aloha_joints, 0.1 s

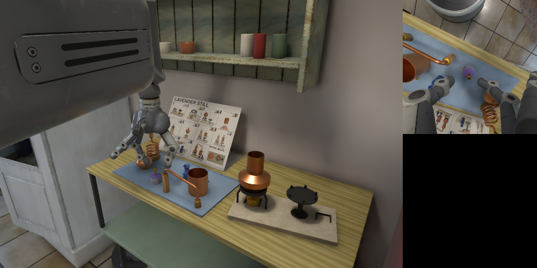R joints -15 68 5 92 -15 22 -75, 573 183 90, 0 3 -100, -8 100 3, 50, tips 0 -46 176, 30 125 157, 0 27 178, -30 125 157. Torso joints 894. Base. Camera -84 -228 484, 87 33 -38, 34 -94 -2
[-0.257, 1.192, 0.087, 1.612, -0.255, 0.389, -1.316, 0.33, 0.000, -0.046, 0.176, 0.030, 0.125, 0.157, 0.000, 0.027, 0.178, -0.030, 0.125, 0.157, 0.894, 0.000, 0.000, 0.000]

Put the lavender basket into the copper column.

[-0.255, 1.191, 0.088, 1.613, -0.255, 0.388, -1.317, 0.24, 0.000, -0.034, 0.176, 0.030, 0.125, 0.157, 0.000, 0.023, 0.178, -0.030, 0.125, 0.157, 0.894, 0.000, 0.000, 0.000]
